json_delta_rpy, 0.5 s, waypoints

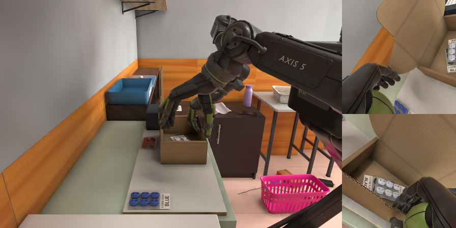R 435 -36 75, 0 -1 -100, 100 0 0, 13, tips 15 32 124, 21 59 125, 4 61 125, -12 62 121, -28 63 109. L 502 189 173, 4 2 -100, -85 53 -3, 83, tips 15 2 124, 21 -96 125, 4 -96 126, -13 -96 122, -27 -93 108. Base. Camera 548 682 384, -1 -94 -34, -100 1 1

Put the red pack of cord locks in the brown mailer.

{"right": {"position": {"x": -0.7, "y": -0.9, "z": -8.5}, "rotation": {"roll": 0.2, "pitch": -0.1, "yaw": 0.1}, "grip": 0.00, "thumb": {"thumb_x": 0.1, "thumb_y": 7.5, "thumb_z": 0.0}, "index": {"index_x": 0.1, "index_y": -4.2, "index_z": 0.1}, "middle": {"middle_x": 0.0, "middle_y": -9.5, "middle_z": 0.1}, "ring": {"ring_x": 0.0, "ring_y": -8.7, "ring_z": 0.1}, "little": {"little_x": 0.5, "little_y": -9.0, "little_z": 0.1}}, "left": {"position": {"x": 59.7, "y": 59.8, "z": -50.0}, "rotation": {"roll": 1.8, "pitch": -0.9, "yaw": -21.6}, "thumb": {"thumb_x": 0.1, "thumb_y": -0.1, "thumb_z": 0.0}, "index": {"index_x": 0.0, "index_y": -0.2, "index_z": 0.0}, "middle": {"middle_x": 0.0, "middle_y": -0.2, "middle_z": 0.0}, "ring": {"ring_x": 0.0, "ring_y": -0.2, "ring_z": 0.0}, "little": {"little_x": -0.4, "little_y": -2.8, "little_z": -1.0}}, "base": {"forward": 0.0, "left": -0.1, "turn_left": 0.0}}
